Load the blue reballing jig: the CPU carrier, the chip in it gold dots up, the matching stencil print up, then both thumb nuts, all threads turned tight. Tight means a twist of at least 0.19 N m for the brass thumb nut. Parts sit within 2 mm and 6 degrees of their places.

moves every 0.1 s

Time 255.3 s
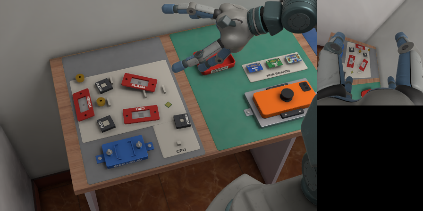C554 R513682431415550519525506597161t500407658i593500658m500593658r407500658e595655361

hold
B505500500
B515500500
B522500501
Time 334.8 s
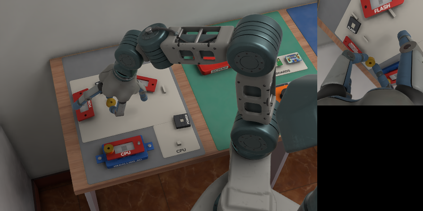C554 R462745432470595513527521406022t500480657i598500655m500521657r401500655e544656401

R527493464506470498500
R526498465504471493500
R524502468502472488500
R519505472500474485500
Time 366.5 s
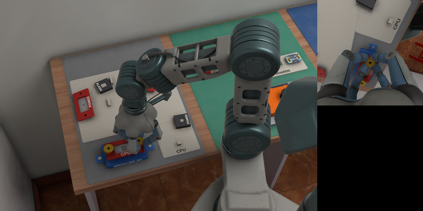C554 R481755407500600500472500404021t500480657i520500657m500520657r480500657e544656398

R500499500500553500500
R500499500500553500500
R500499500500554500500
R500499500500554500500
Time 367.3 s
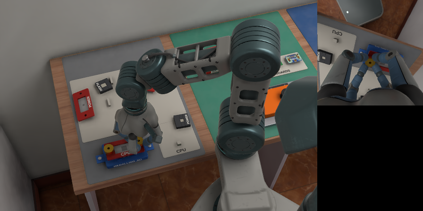C554 R481755407500600500404500528021t500480657i520500657m500520657r480500657e544656397

R500499500500554500500e501501503
R500499500500553500500
R500499500500553501500
R500499500499553500500
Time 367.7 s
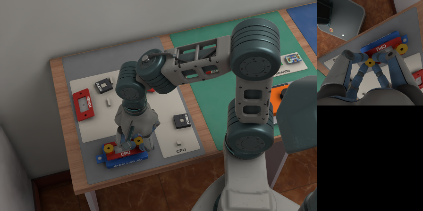C554 R481755407500600500453500588021t500480657i520500657m500520657r480500657e544656398

R500498500500553501500
R500499500500554500500
R500499500500554500500
R500498500500553500500
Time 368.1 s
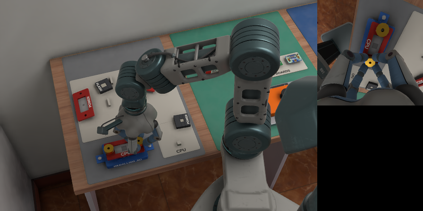C554 R481755407500600500529500596021t500480657i520500657m500520657r480500657e544656398

R500498500500553500500
R500499500500553500500
R500499500500554500500
R500498500500554500500
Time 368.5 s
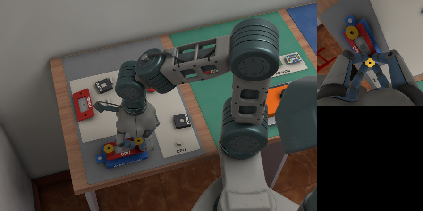C554 R481755407500600500583500556021t500480657i520500657m500520657r480500657e543656398

R500498500500550500500
R500498500500531500500
R500498500500512500500
hold
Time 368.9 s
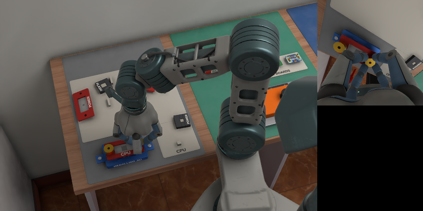C554 R481755407500600499600500502022t500480657i520500657m500521657r480500657e543656397

R500500500500499500500
hold
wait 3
R500499500500500500500t500508496i487500494m500487494r512500494
Rt500501500i499500500m500499500r501500500
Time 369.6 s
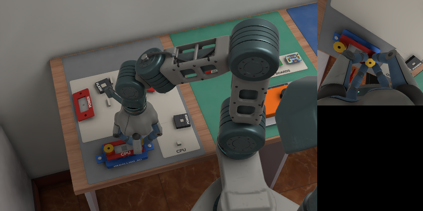C554 R481755407500600499600500503022t500480657i520500657m500521657r479500657e543656397

R500500500500500500500t500498500i502500500m500502500r498500500
R500500500500496500500t500497500i503500500m500503500r497500500
R500499500500479500500
R501499500500462500500
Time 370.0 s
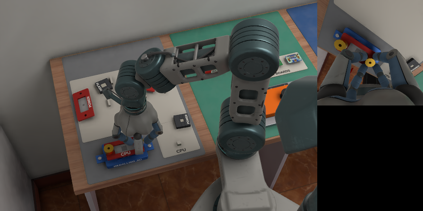C554 R481755407500600500599500516028t500477657i523500657m500524657r476500657e543656397

R501499500500453500500t500499500i501500500
R500500500500450500500t500499500i501500500m500501500
R500500499500450501500t500499500i501500500r499500500
R500500499499454500500t500499500i501500500
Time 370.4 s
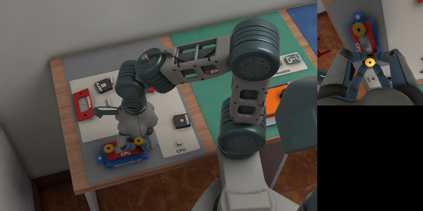C554 R481755407500600500564500577030t500476657i524500657m500525657r476500657e544656397

R500499500500471500500
R500500500500489500500i501500500
hold
R500500500
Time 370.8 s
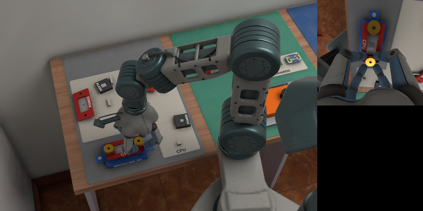C554 R481755407500600500542500591031t500475657i525500657m500525657r475500657e544656397

hold
Rt500504500i496500500m500495500r504500500
hold
R500500500500503500500t500504500i496500500m500495500r504500500
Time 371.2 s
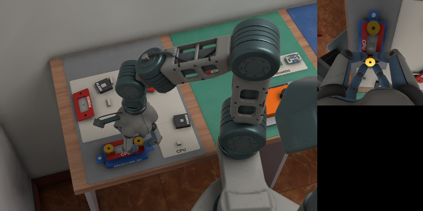C554 R481755407500600500542500591026t500478657i523500657m500523658r477500657e544656397

R500500500500506500500i495500500m500500499r504500500
R500500500500512500500t500503499i494500498m500493497r505500498
R500500500500521500500t500511494i483500491m500481490r516500491
R500500500500527500500t500518490i473500483m500471483r527500484
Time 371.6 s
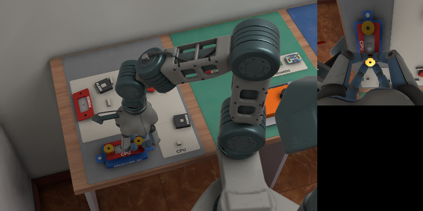C554 R481755407500600499558500582023t500480657i521500657m500521657r479500657e544656397

R500500500500528500500t500519489i471500481m500469481r529500482
R500499500500529500500t500518490i472500482m500470482r528500483
R501499500500529500500i472500483
R501499500500525500500
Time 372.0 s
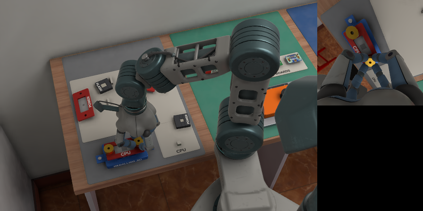C554 R481755407500600499586500551020t500481656i520500656m500520657r480500656e543655397

R501499500500518500500
R500499500500512500500
R500500500500495500500
hold
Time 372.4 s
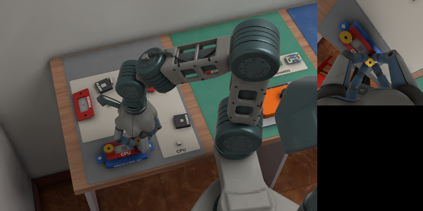C554 R481755407500600499593500537020t500481656i520500656m500520657r480500656e543655397

R500500500500497500500
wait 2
Rt500510496i484500492m500483492r516500492
Rt500501499i498500499m500498499r502500499
Rt500498500i502500500m500502500r498500500
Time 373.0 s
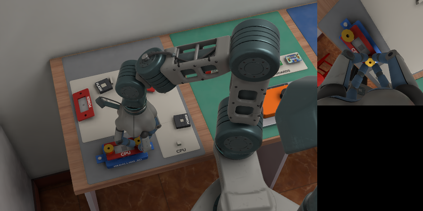C554 R481755407500600499590500543022t500480656i520500657m500521657r480500657e543655397

R500500500t500496500i504500500m500504500r496500500
Rt500491500i509500500m500509500r491500500
Rt500477501i523500500m500523500r478500500
Rt500476501i525500500m500525500r475500500
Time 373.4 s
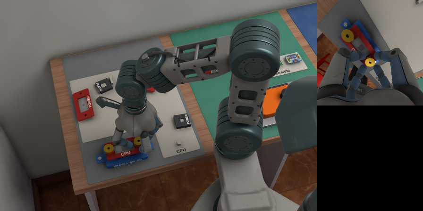C554 R481755407500600499590500543036t500472656i527500657m500527657r473500657e543655397

Ri518500500m500518500r482500500
Rt500493500
hold
Rt500499500
hold
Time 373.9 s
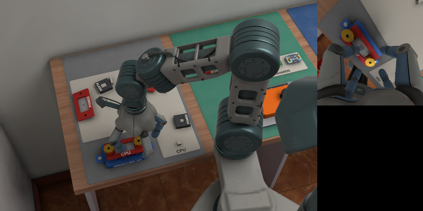C554 R481755407500600499590500543079t500451657i549500657m500549657r451500657e543655397

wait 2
R500498500
R500496500
R500492500500499501500
R500486500500498501500
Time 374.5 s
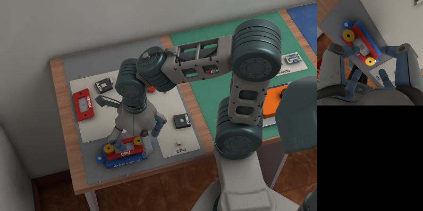C554 R481754407500600499590500543079t500451657i549500657m500549657r451500657e545655397

R498481500501495503500
R496478501501491505500
R495475501502488507500
R494474501503485509500
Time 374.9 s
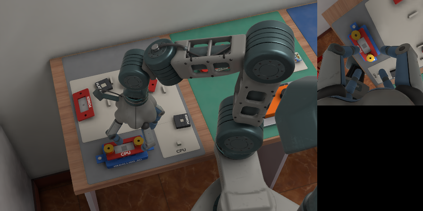C554 R480746407494600500585505552079t500451657i549500657m500549657r451500657e552656396

R492474501504483510500
R492474501505483510500
R493476501505484509500
R493479501505485508500
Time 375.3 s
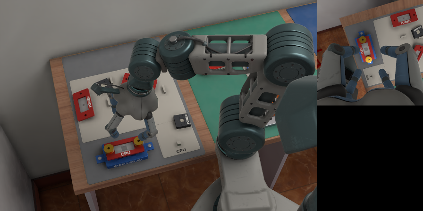C554 R476734407479598503569512571079t500451657i549500657m500549657r451500657e561657395

R494484501504488507500
R496489501503492505500
R498493501502495503500
hold
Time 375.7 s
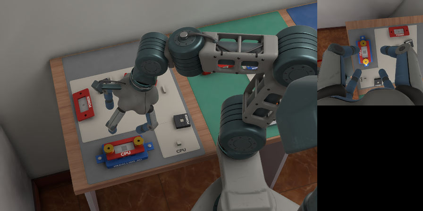C554 R474728408470595505555513582079t500451657i549500657m500549657r451500657e564658394

hold
hold
hold
hold
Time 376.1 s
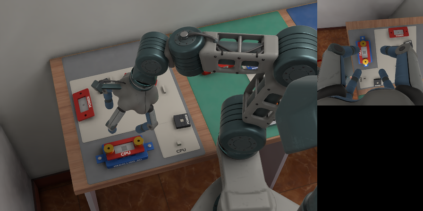C554 R474728408469595505555513583079t500451657i549500657m500549657r451500657e564658394

hold
hold
hold
hold
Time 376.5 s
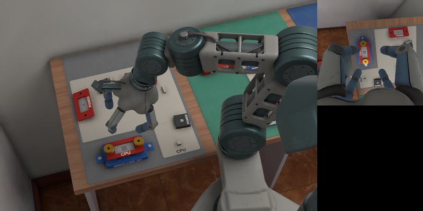C554 R474728408469595505555513583079t500451657i549500657m500549657r451500657e564658394

done
